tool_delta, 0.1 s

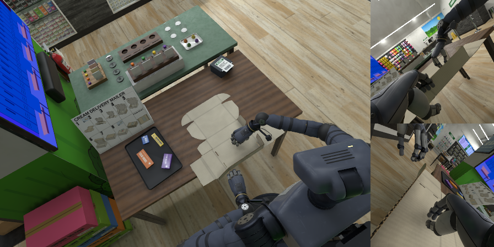R 72 1278 537, -21 98 1, -88 -18 -44, 5, tips 15 36 125, 21 56 126, 4 57 126, -13 56 122, -28 59 110. L 44 1243 319, -7 90 44, 15 44 -89, 42, tips 15 -18 124, 21 -76 125, 4 -76 125, -12 -76 122, -27 -78 109. Base. Camera 2111, -17 86 48, 98 19 0

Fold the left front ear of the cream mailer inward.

R503498522500500500496t500502500i500500499m500499500r500500500l500500500 L459522511491493485508t500504500i500496500m500496500r500496500l500497500 B500500500
